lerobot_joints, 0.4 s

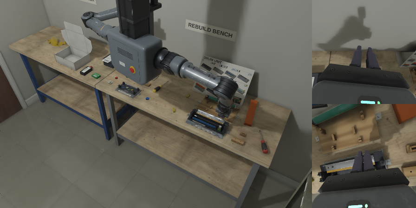R joints 28 95 -81 112 -10 -9 -88, 339 -479 82, 45 15 -88, 10 -99 -11, 8. L joints 30 90 -16 135 -64 -24 -51, 484 380 422, 77 0 -64, 0 -100 0, 18. Torso joints 578. Base. Camera -865 -993 1316, 53 52 -67, 69 -73 -2
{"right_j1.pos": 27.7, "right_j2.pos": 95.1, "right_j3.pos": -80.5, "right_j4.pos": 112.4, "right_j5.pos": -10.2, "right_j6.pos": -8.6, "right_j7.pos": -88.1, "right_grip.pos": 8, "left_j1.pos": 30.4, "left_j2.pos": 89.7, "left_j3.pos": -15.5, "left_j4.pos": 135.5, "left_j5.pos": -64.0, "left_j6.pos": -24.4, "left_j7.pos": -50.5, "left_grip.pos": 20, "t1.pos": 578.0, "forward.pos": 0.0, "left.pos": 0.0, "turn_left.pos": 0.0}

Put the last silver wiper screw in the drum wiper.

{"right_j1.pos": 14.4, "right_j2.pos": 86.7, "right_j3.pos": -95.5, "right_j4.pos": 117.4, "right_j5.pos": 43.0, "right_j6.pos": -7.6, "right_j7.pos": -115.4, "right_grip.pos": 6, "left_j1.pos": 30.5, "left_j2.pos": 89.7, "left_j3.pos": -15.5, "left_j4.pos": 135.5, "left_j5.pos": -64.1, "left_j6.pos": -24.4, "left_j7.pos": -50.5, "left_grip.pos": 20, "t1.pos": 578.1, "forward.pos": 0.1, "left.pos": 0.0, "turn_left.pos": 0.0}
